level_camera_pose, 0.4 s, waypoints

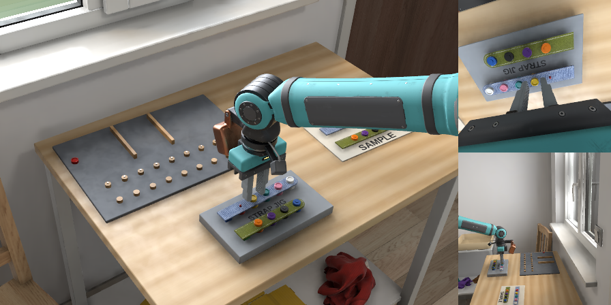R 90 860 908, 0 100 0, -80 0 -60, 24. Base. Camera 923, 3 64 77, 100 -4 0
R522715477500600500420500440024 B500500500

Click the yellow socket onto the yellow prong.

R522717477
